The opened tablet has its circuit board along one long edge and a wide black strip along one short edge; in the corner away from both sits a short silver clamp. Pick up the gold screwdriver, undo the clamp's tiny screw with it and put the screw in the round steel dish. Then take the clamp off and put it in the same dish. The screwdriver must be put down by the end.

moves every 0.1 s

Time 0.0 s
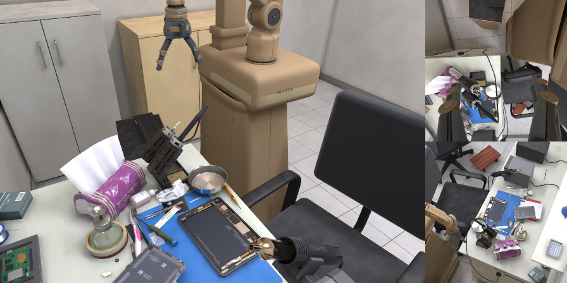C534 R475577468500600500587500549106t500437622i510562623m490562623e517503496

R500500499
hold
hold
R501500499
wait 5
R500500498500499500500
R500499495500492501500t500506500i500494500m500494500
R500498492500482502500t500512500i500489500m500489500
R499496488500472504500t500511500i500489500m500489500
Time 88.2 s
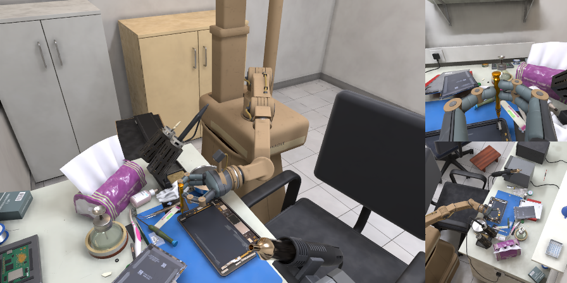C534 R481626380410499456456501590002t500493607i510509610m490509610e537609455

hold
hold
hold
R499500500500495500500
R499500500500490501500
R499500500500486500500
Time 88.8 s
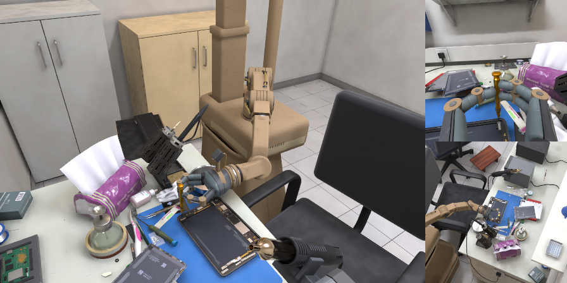C534 R481626380414498449449500586002t500493607i510509610m490509610e535602456

R499500500500483500500
R498500501501481500500
R499500501501481499500
R499500501500481499500
R499501500500481500500
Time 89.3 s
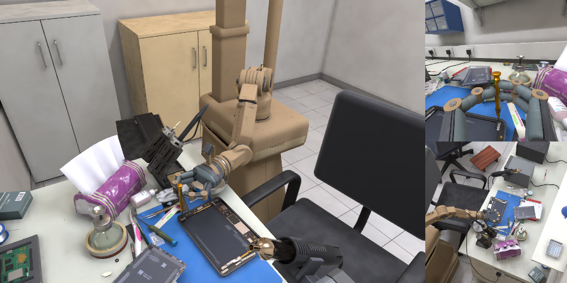C534 R481626380436499423423501564002t500493607i510509610m490509610e527589460

R499501500500481500500
R499500500500482500500
R499500500500484500500
R500500500500488501500
R500500500500493501500
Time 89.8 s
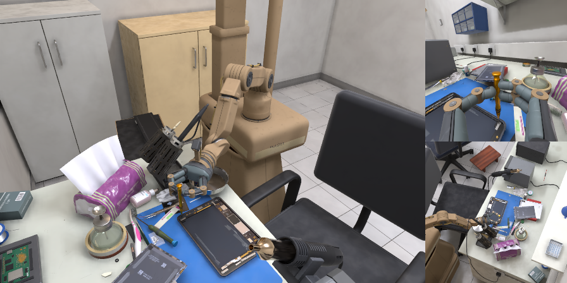C534 R481626380462499407407500538002t500493607i510509610m490509610e518587465

hold
hold
hold
R500498499
R500496499500501500500
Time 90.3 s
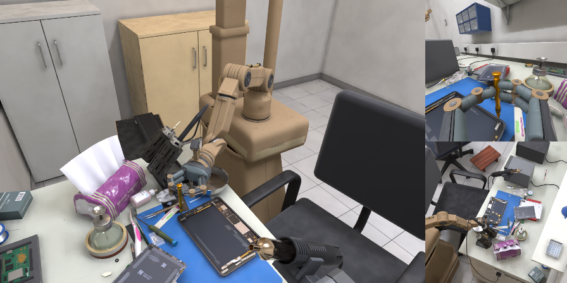C534 R480626380464499407407500536002t500493607i510509610m490509610e517587465

R501496499500508500500
R502497499500516500500
R502499498500523500500
R502500498500528500500
R502500499500531500500
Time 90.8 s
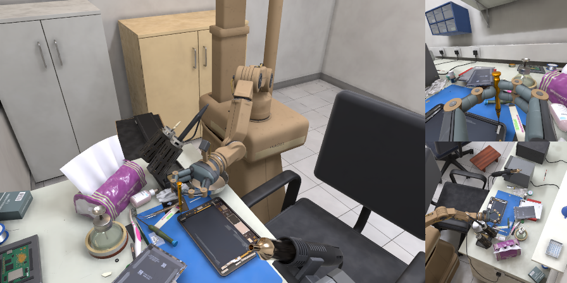C534 R480624380436498423423500564002t500493607i510509610m490509610e527589461

R502501499500530500500
R502502499501525500500
R502502500501519500500
R502502500500512500500
hold
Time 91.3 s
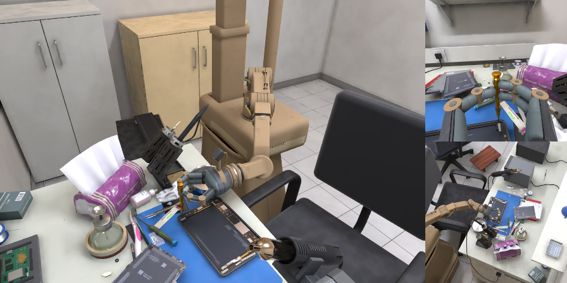C534 R481625380411499454454500589002t500493607i510509610m490509610e536608455

hold
R499500500
hold
R500500500
hold
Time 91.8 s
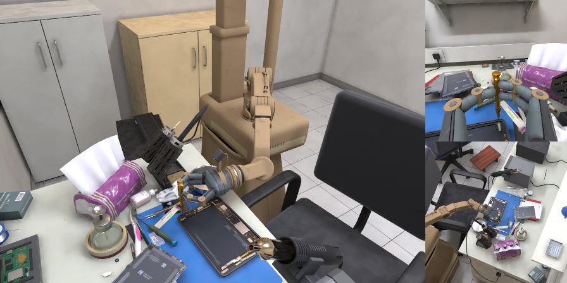C534 R481625380410499456456500590002t500493607i510509610m490509610e536609455

hold
hold
R500501500
R500502500
R500502500
R500502500
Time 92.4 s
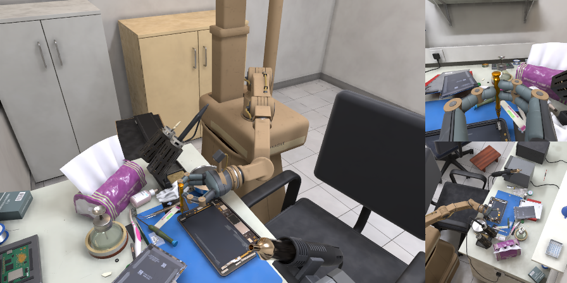C534 R481626380410499456456500590002t500493607i510509610m490509610e536609455

R500501500
hold
hold
R500500500500496500500
R499500500500490500500
R498499501500486500500
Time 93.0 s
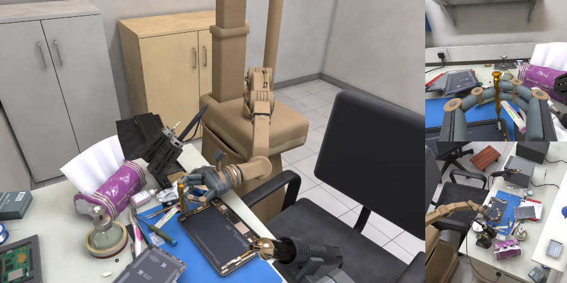C534 R481626380414498449449500586002t500493607i510509610m490509610e535602456

R499500501500483499500
R499501501500481499500
R499501501500481500500
R499500500501481500500
R499500500501481500500
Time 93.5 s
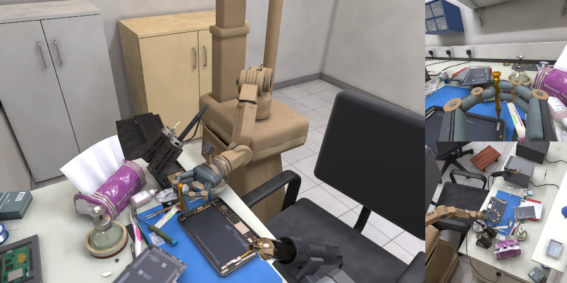C534 R481626380436499423423500564002t500493607i510509610m490509610e527589460

R499500500500481500500
R499500500500482500500
R499501500500484500500i500488493
R499500500500487500500
hold
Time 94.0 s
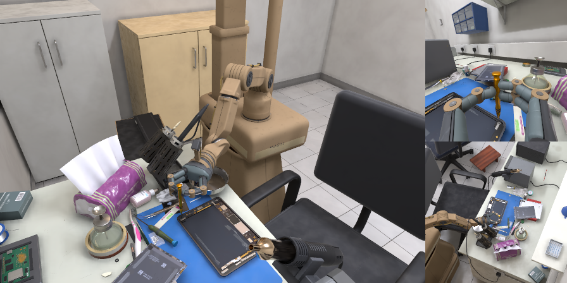C534 R480626380461499408408501539002t500493607i510509610m490509610e518587465

hold
R501500499
hold
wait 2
R500498499
R500495499
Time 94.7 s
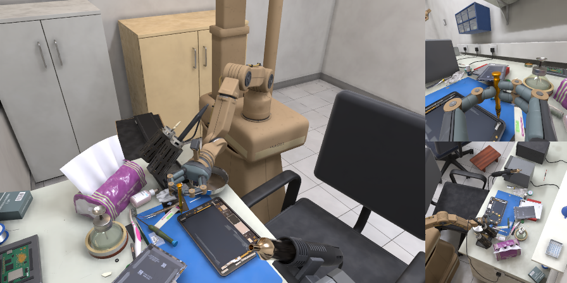C534 R480626380464499407407500536002t500493607i510509610m490509610e518587465

R501496499500507500500
R501498499500516500500
R502499499500523501500
R502500499500528501500
R502500499500531500500
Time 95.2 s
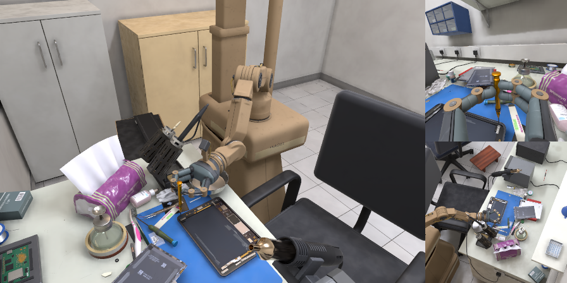C534 R480624380441498420419500559002t500493607i510509610m490509610e527588461

R503501499500531500500
R503502499500526500500
R502502499500519499500
R501502500500511499500
hold
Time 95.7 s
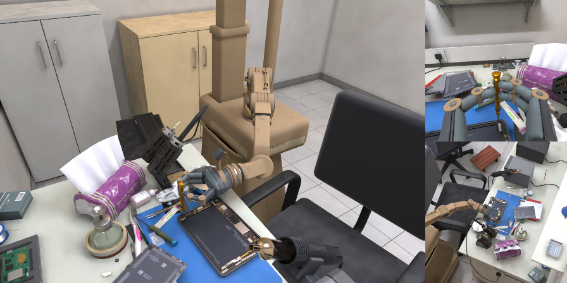C534 R481624380411499454454500589002t500493607i510509610m490509610e536607455

hold
R500500500
hold
hold
R499502500
R499504500
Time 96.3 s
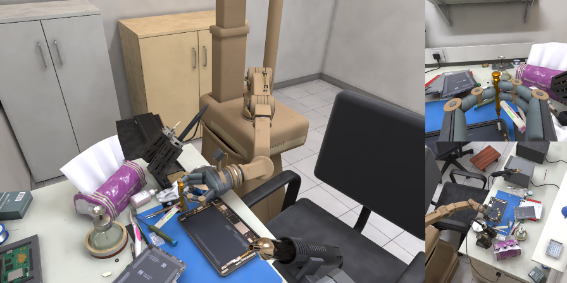C534 R481625380410499456456500590002t500493607i510509610m490509610e536608455

R500504500
R500503500500501500500
hold
hold
hold
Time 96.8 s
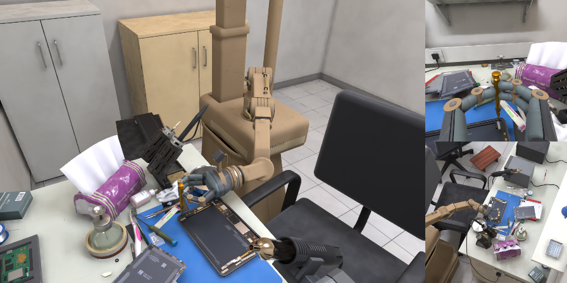C534 R481626380410499456456501590002t500493607i510509610m490509610e537610455

R499502499501495500500
R499502499501490500500
R499502500500485500500
R499502500500482500500
R498502501500481499500
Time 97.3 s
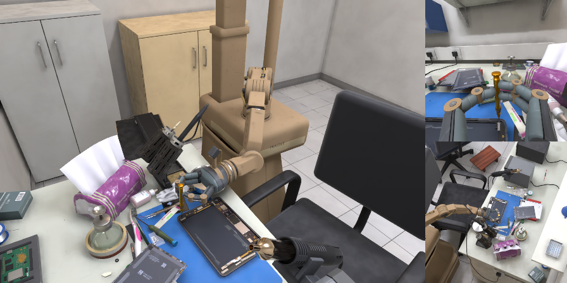C534 R481626380423498436436500577002t500493607i510509610m490509610e533596457

R498502501500481499500
R499502500501481500500
R499502500501481500500
R498502500500481499500
R499502500500481499500
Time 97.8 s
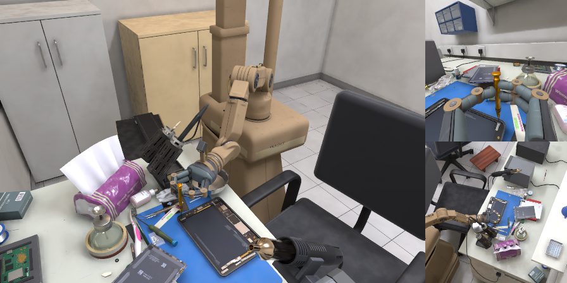C534 R480626380450499413413500550002t500493607i510509610m490509610e523588462

R499502500500484500500
R499502500500487500500
hold
hold
R501503499501499500500
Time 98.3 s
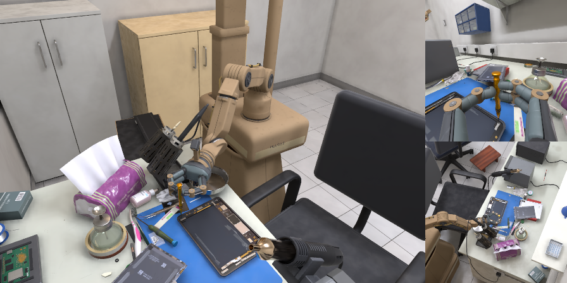C534 R480626380464499407407500536002t500493607i510509610m490509610e518588465

hold
R500502499
hold
R500500499
R500498499500501500500
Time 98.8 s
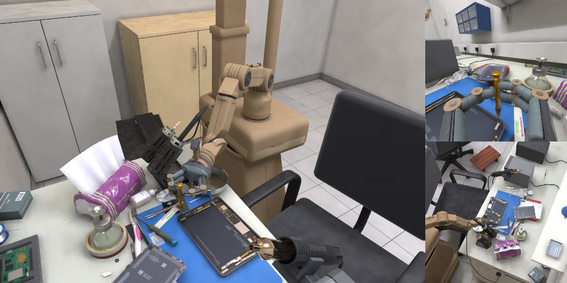C534 R480626380464499407407500536002t500493607i510509610m490509610e517587465

R500497499500508500500
R501497499500516500500
R502499499499523500500
R502500498499528500500
R502500498500531500500
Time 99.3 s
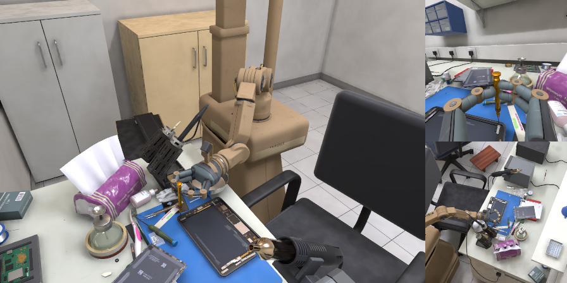C534 R480624380436498423423500564002t500493607i510509610m490509610e527589460

R503500499501530500500
R503502500501525500500
R502502499500519500500
R501502500500512499500
R501502501
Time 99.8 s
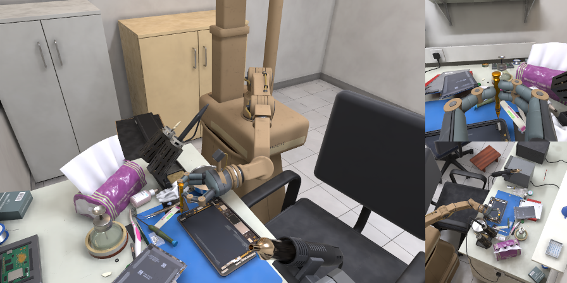C534 R481625380410500456456500590002t500493607i510509610m490509610e536608455

hold
hold
R500500500
R500501500499500501500
hold
R500502500500500500500
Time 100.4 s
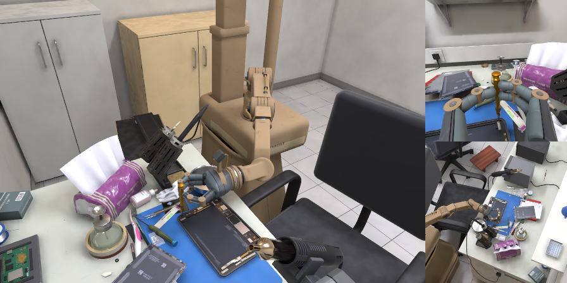C534 R481626380410498456456500590002t500493607i510509610m490509610e537609455

hold
hold
hold
hold
R500501499500495500500
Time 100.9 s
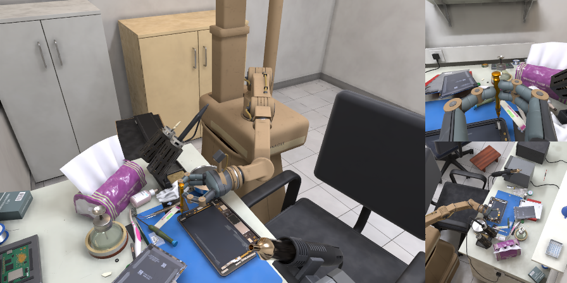C534 R481626380411498455455500589002t500493607i510509610m490509610e537609455

R499501500500490500500
R498501501500486500500
R499501500501483500500
R499501500501481500500
R499501500500481500500
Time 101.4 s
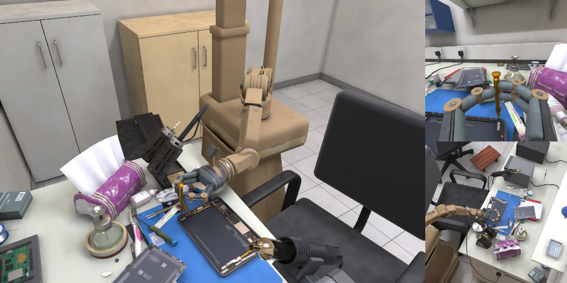C534 R481626380426498433433500574002t500493607i510509610m490509610e531593458

R499501500500481499500
R498501500500481500500
R498501500500481500500
R499501500501482500500
R499501500501484500500
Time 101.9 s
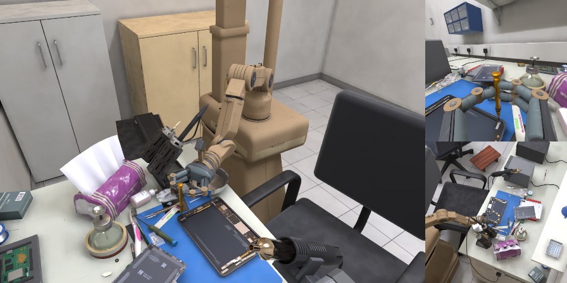C534 R481626380456499410410500544002t500493607i510509610m490509610e521587463

R499501499500488500500
R500501499500493500500
R500501499
hold
hold
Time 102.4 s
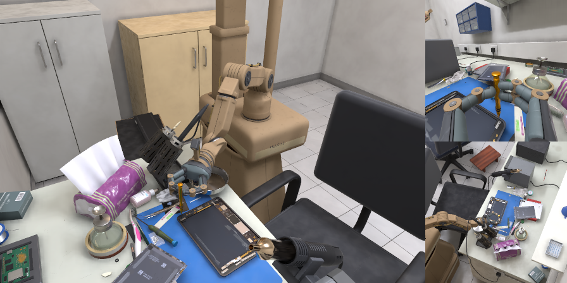C534 R481626380464499407407500536002t500493607i510509610m490509610e517587465

R500499498
R500497498500502501500
R501496498499508501500
R501497499499516500500
R501498499500523500500
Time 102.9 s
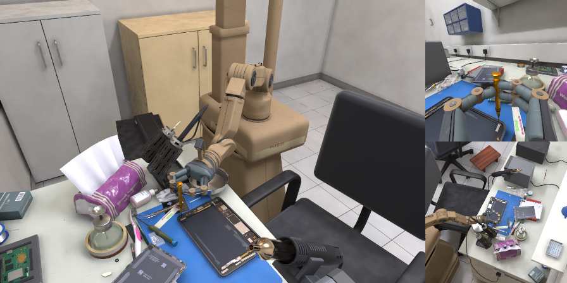C534 R480624380449499414414500551002t500493607i510509610m490509610e521586464

R502499498500528501500
R502500498500531501500i500489495
R502500499500531500500
R503501499500525499500
R503502499500519499500
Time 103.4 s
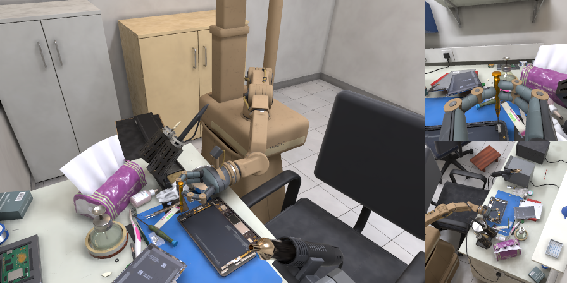C534 R481624380414499450450500586002t500493607i510509610m490509610e535599456

R501502500500512500500
R501502501
hold
hold
hold
R500501499
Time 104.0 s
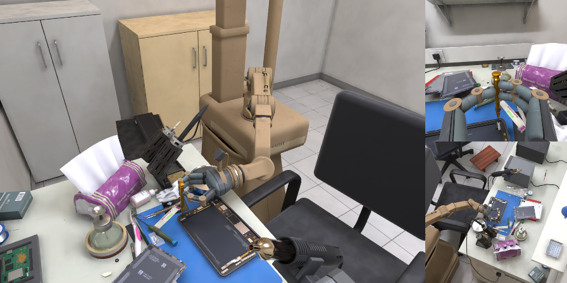C534 R481625380410498456456500590002t500493607i510509610m490509610e537608455

R499503500
R499503500
R500502500
R500501500500496500500
R499500500500490500500
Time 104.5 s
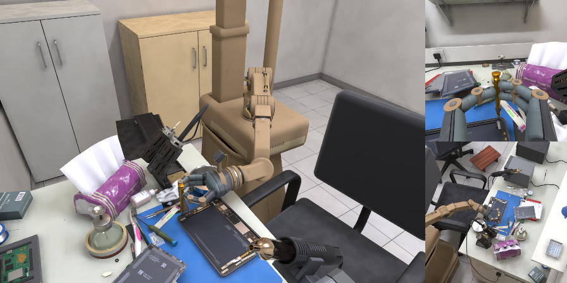C534 R481626380411498454454500589002t500493607i510509610m490509610e536606455

R499500500500485500500
R499500500500483500500
R499501501501482499500
R499501501501481499500
R499501500500481500500
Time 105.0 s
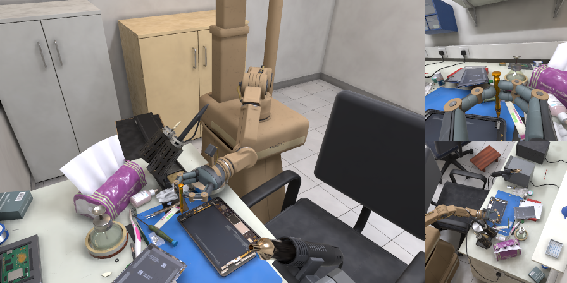C534 R481626380431499428428500569002t500493607i510509610m490509610e529591459

R498501500500481500500
R498501500500481500500
R499501500500482500500
R500501500501484500500
R500501500501487500500
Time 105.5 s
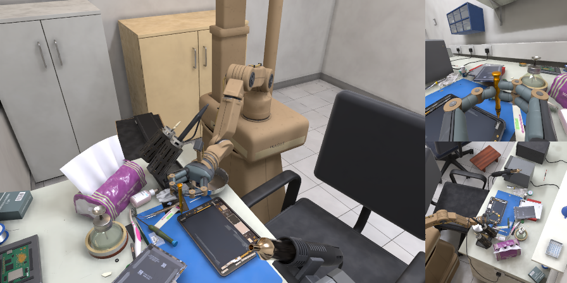C534 R481626380456499410410501544002t500493607i510509610m490509610e519587464

hold
R500501499500498501500
R500501498
hold
R500501499500500500500
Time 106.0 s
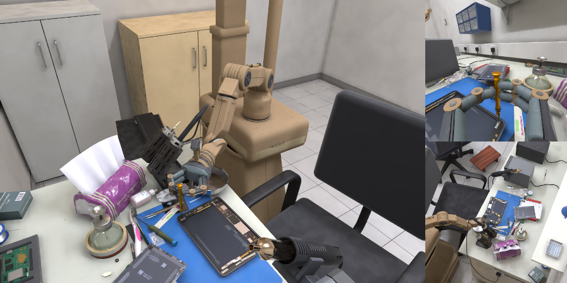C534 R481626380464499407407500536002t500493607i510509610m490509610e517587465

hold
R500499498
R500497498
R501496498500505501500
R501496499499513501500
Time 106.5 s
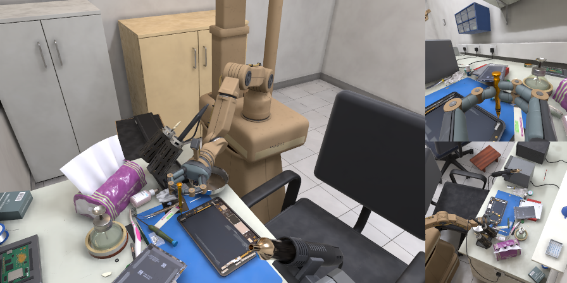C534 R480625380462499408408500538002t500493607i510509610m490509610e518586465

R502498499499521500500
R502499498500527500500
R502499498500530500500
R502500499500531500500
R503502499500527500500
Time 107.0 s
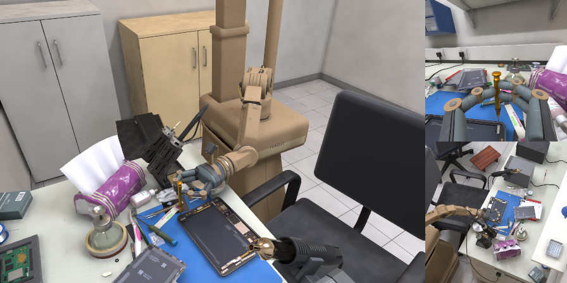C534 R480624380426498432432500574002t500493607i510509610m490509610e532593458

R503502499500522500500
R502502500501515500500
hold
R500501500500502500500
hold
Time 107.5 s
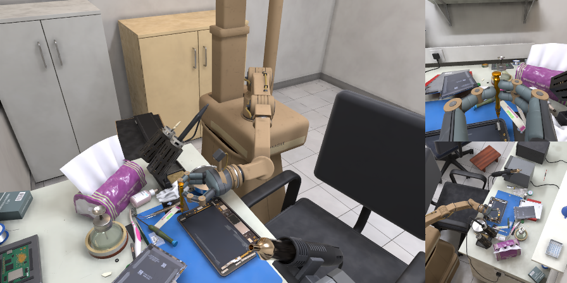C534 R481625380410499456456500590002t500493607i510509610m490509610e537608455

hold
hold
R500500500
R501501500
R501502500
R500502500500499500500
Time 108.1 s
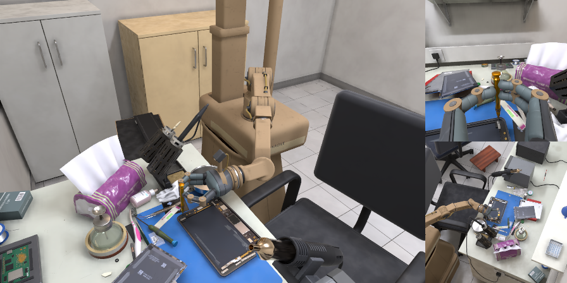C534 R481626380410499456456500590002t500493607i510509610m490509610e537609455

R499501500500495500500
R499501500500490500500
R499500500500486500500
R498500500500483499500
R498500501500481499500
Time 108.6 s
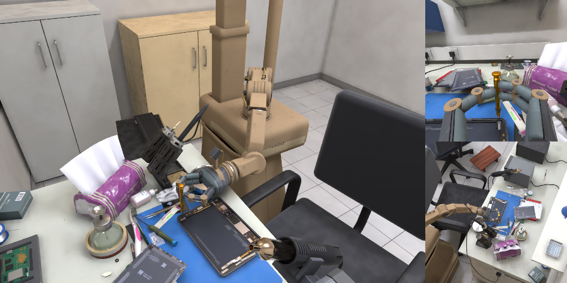C534 R481626380421499439439500579002t500493607i510509610m490509610e533595457

R499501501500481500500
R499501500500481500500
R499500500500481500500
R499500500500481500500
R499500500500482500500
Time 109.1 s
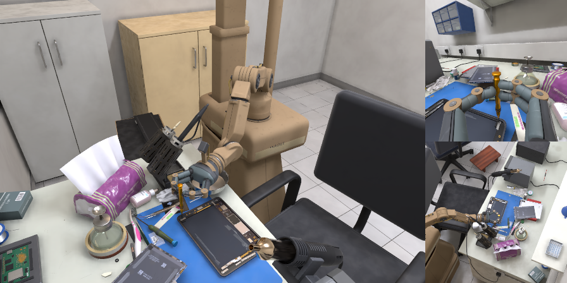C534 R481626380448499415415501552002t500493607i510509610m490509610e523588462

R499501500500484500500
R500501500500487500500
hold
R500501499501498501500
hold
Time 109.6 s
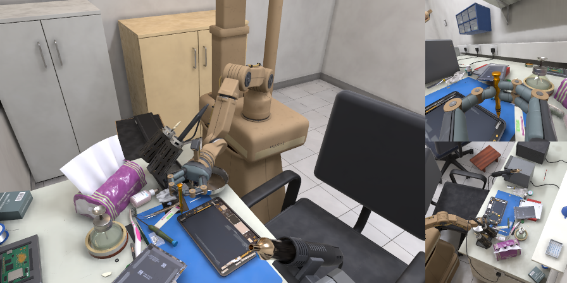C534 R481626380464499407407500536002t500493607i510509610m490509610e517587465

R500501499500500500500
hold
hold
R500498499
R500496499500501500500
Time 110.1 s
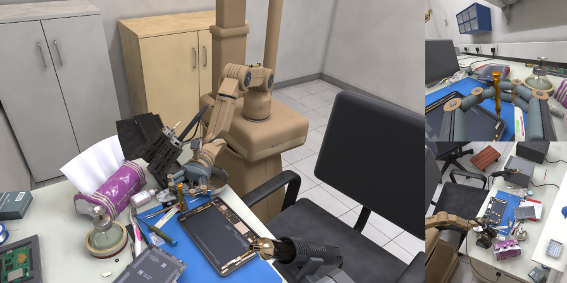C534 R481626380465499407407500535002t500493607i510509610m490509610e517587465

R501496499500508500500
R502497499500516501500
R502498498500523501500
R502500498500529500500
R502500499500531500500
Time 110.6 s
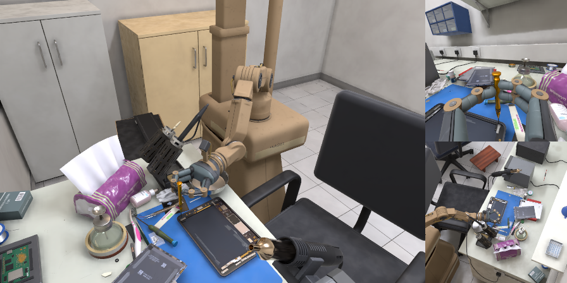C534 R480624380436498423423500564002t500493607i510509610m490509610e527589461

R503501499500530500500
R503502499500526500500
R502502500500520500500
R501502501500511499500
R501502501
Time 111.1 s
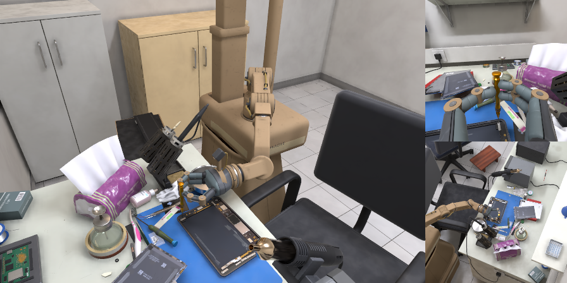C534 R481625380411499455455500589002t500493607i510509610m490509610e536607455

R501500500500501500500
hold
hold
hold
R499502499
